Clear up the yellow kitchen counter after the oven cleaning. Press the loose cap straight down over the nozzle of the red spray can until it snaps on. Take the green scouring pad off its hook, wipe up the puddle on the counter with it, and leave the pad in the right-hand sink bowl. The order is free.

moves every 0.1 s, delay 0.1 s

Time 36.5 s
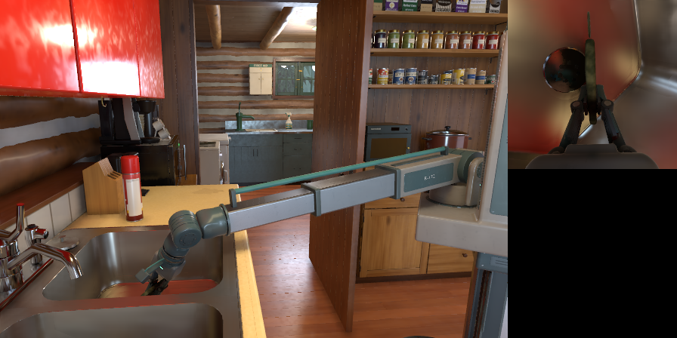C512 R432626448455587521422450537011e481574445

hold
hold
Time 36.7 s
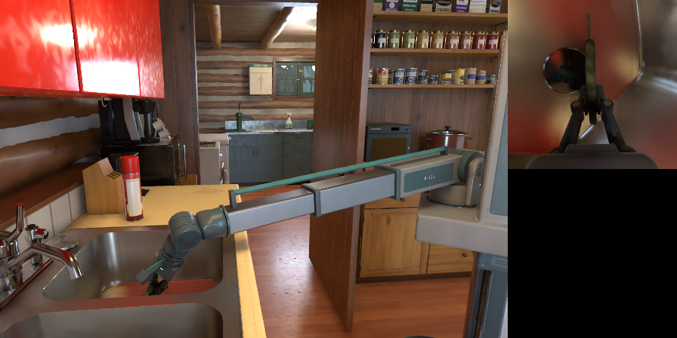C512 R432626448455587521422450537011e481575445

R500500500500500500534
hold
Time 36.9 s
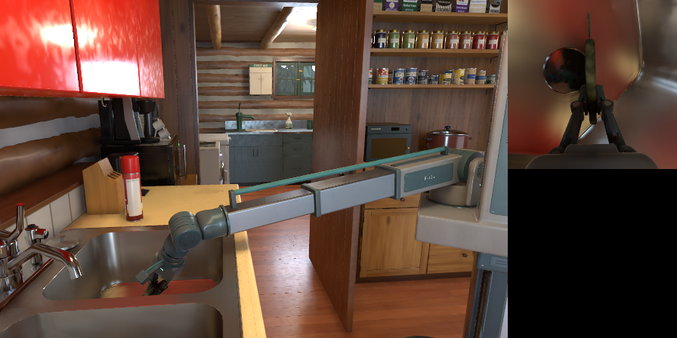C512 R432626448455587521422450537011e481575445

hold
hold
